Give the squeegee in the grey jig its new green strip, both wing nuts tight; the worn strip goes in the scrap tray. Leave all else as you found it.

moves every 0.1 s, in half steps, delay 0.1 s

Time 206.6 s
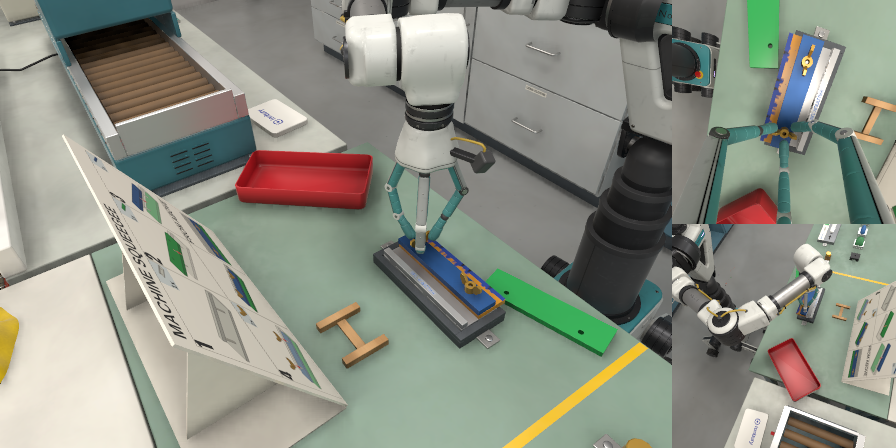C541 R525629388500600500415500448024t500482700i516509700m484509700e518563476

R500498500500370500500
R500498500500392500500
R502498499501430502500t500500499
hold
R502498499501488502500
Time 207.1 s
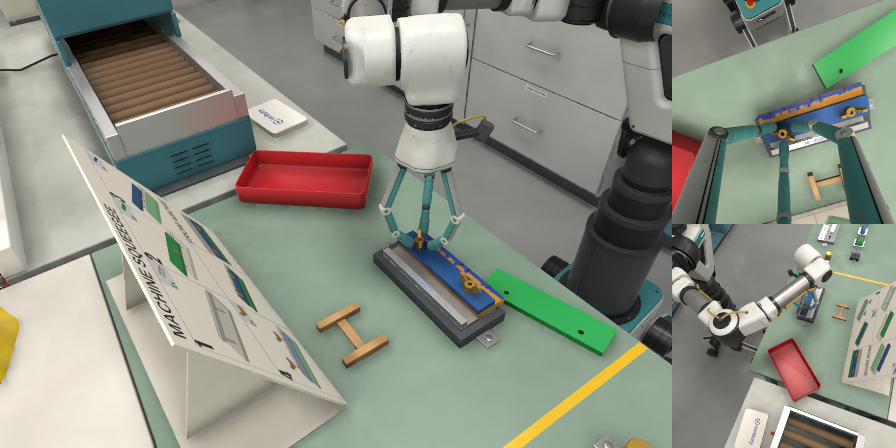C541 R525629388500600500476500403025t500480699i516509700m484509700e518564476

Rt500501500
hold
Rt500502500
Rt500502500
R502488499500512500500
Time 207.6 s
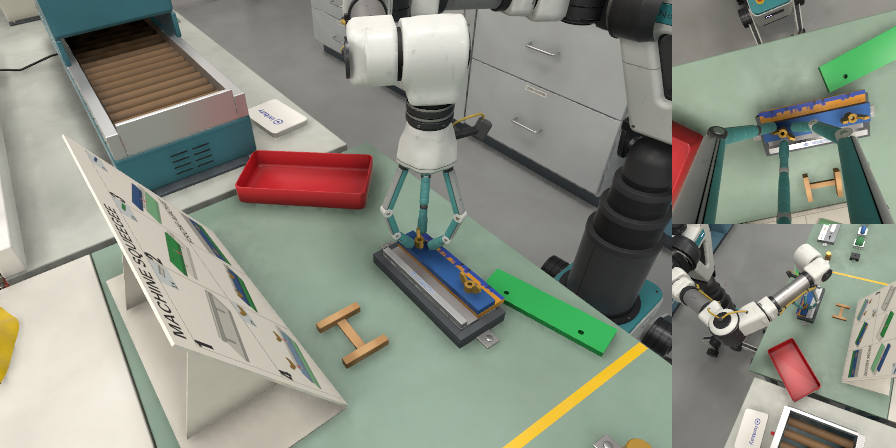C541 R525629388500600500482500402025t500480699i516509700m484509700e518564476

R502472499500536500500t500502500e502482499
R502466499500568500500
R503474501500600500500
R504488501500622500500
R502496499500634500500t500499500
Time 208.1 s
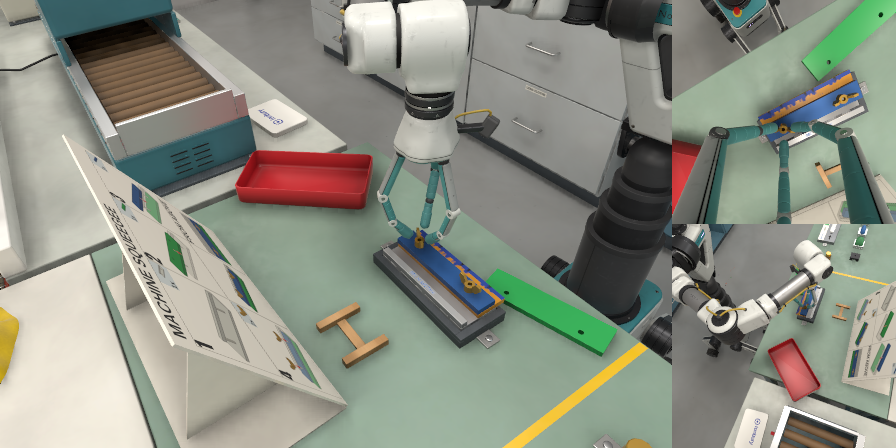C541 R525625388500600500441500419023t500482699i516509700m484509700e518561476

R502498499500638500500e501494502
R502498499500640500500
R503498501500640500500
R503498501500640500500
R502496499500638500500
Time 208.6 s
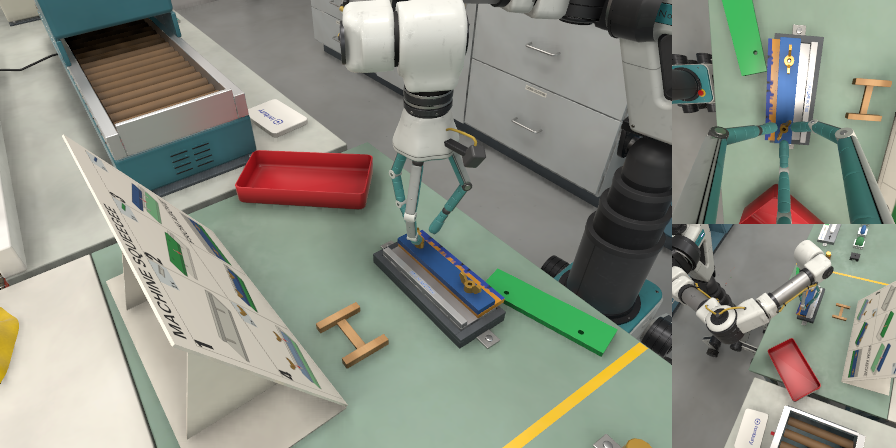C541 R525625388501600500400501500024t500481699i516509700m484509700e518560476

R502496499501638502500e501490504
R502496499501638502500
R502498499501640502500
R504498499500640500500
R502498499500640500500
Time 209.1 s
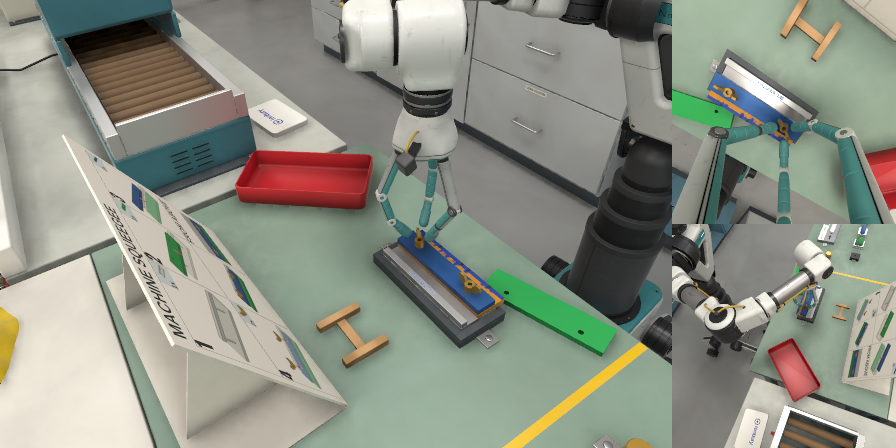C541 R525625388500600500459500591024t500481699i516509700m484509700e519558476

R503498501500638500500e501488504
R503498501500638500500
R503498501501640502500
R502498499501640502500
R502496499500640500500
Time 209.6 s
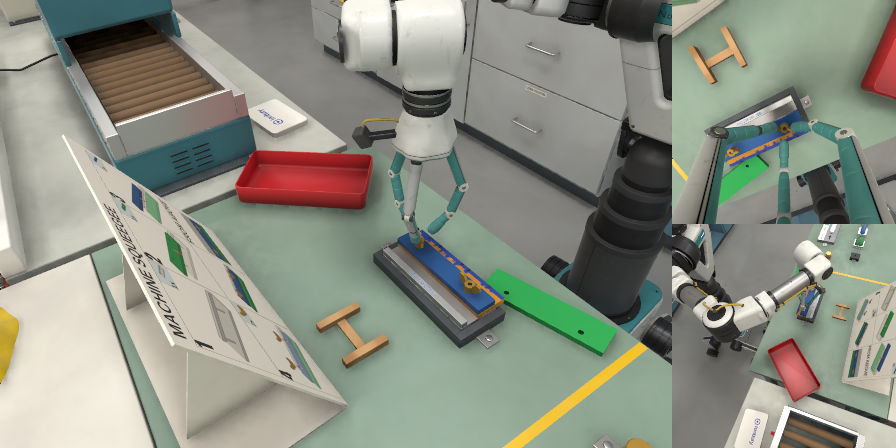C541 R524625388500600500559500581024t500481699i516509700m484509700e519555477

R502496499500638500500
R503498501500638500500e502490499
R502498499500638500500
R502498499500640500500
R502498499500640500500
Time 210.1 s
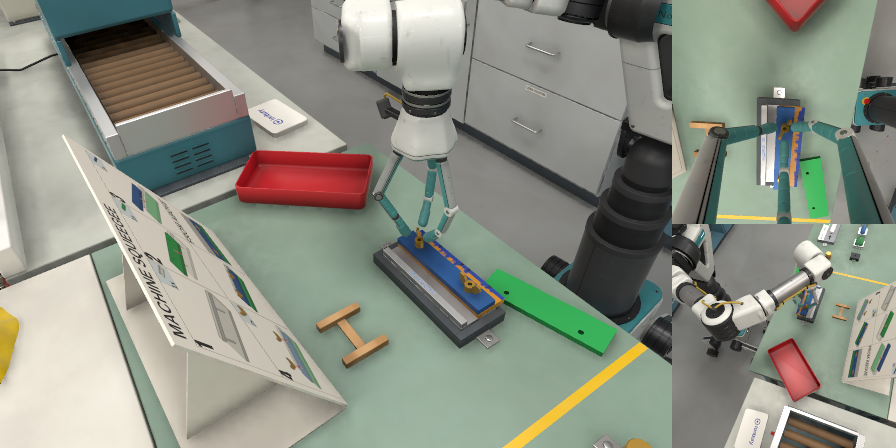C541 R524625388500600500599500489024t500481699i516509700m484509700e520553477

R502498499500632500500
R504496499500618500500e504484499
R504506501500588500500
R503522501500550500500
R504530501500508500500
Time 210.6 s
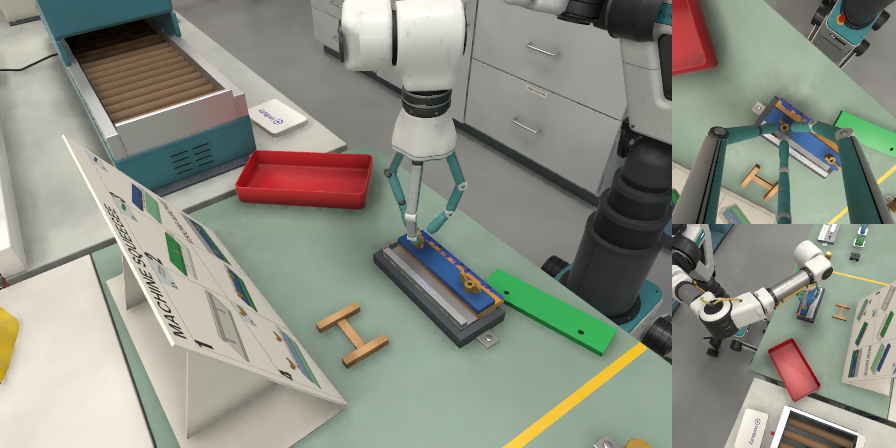C541 R524626388500600500556500417024t500481699i516509700m484509700e520551477

R506522500500470500500
R508506499500434500500
R506498500500400500500
R504498501500376500500
R504498499500364500500
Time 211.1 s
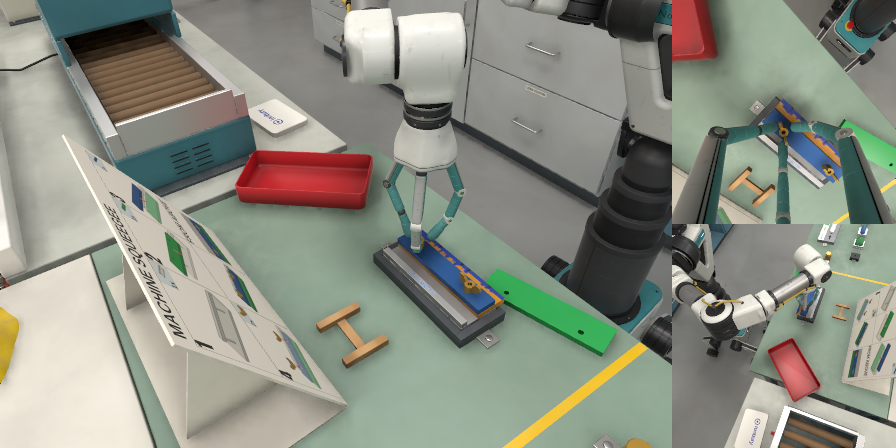C541 R525629388500600500583500444025t500481699i516509700m482507700e519554477

R504498499501362502500m502503499
R504498501501360502500m503504499e498510501
R504498501500360500500
R504496501500360500500m503504500
R504496501500362500500m503504500
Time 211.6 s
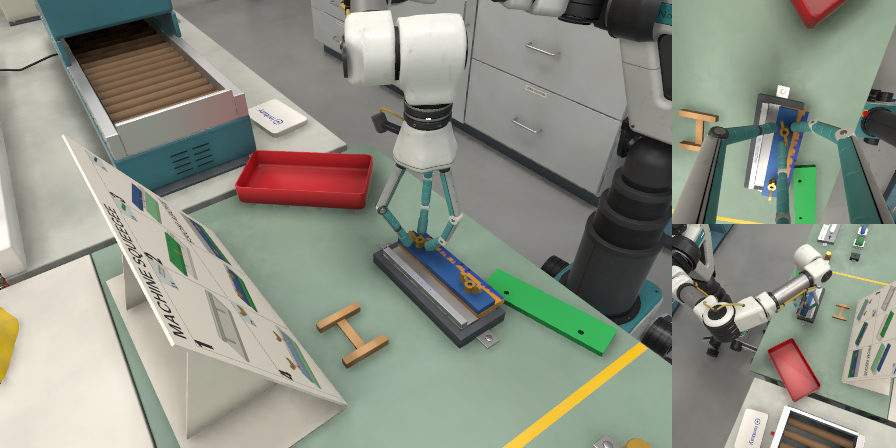C541 R525629388500600500594500534025t500481699i516509700m483508699e519556477

R503496501500362500500m503504500
R503498501500360500500
R503498501500360500500m502504500e498510501
R503498501500360500500
R503496501500362500500
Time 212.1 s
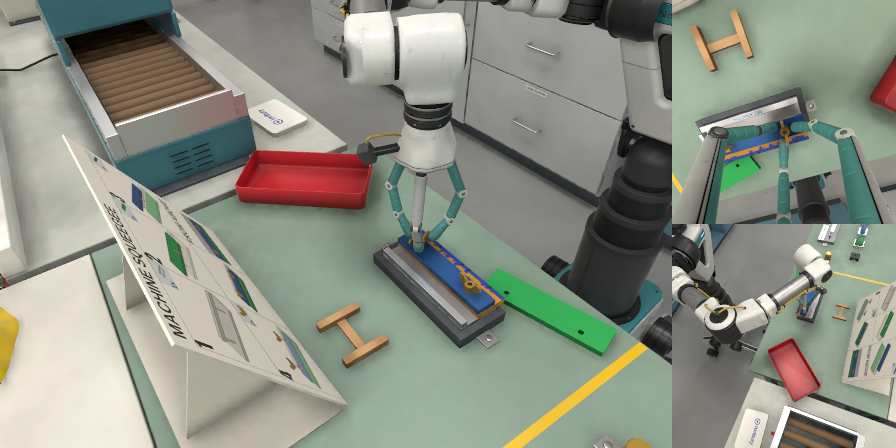C541 R525629388500600500517500599025t500481699i516509700m484509699e519559477

R503496501500360500500
R500498500500360500500
R500498500498360501500e499506503
R502498499498362501500m503503500
R502496499500362500500
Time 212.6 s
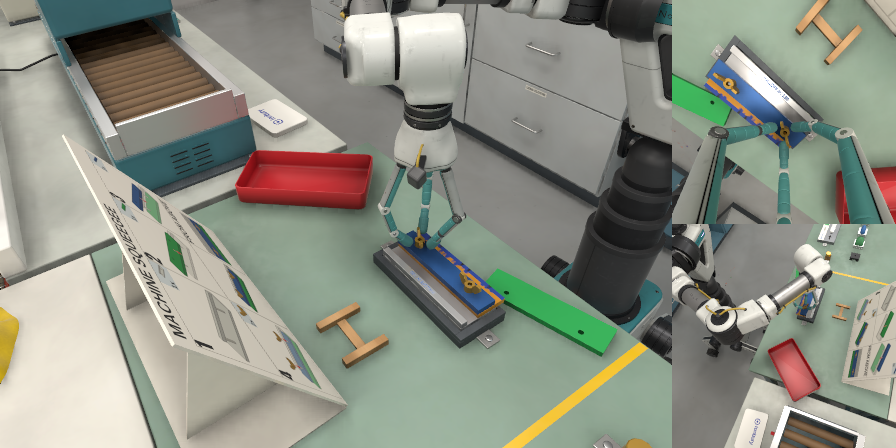C541 R525629388500600500416500555025t500481699i516509700m483510699e518560477

R502498499500360500500
R501498497500360500500
R502498499500360500500
R502496499500360500500e499506498
R503496497500360500500
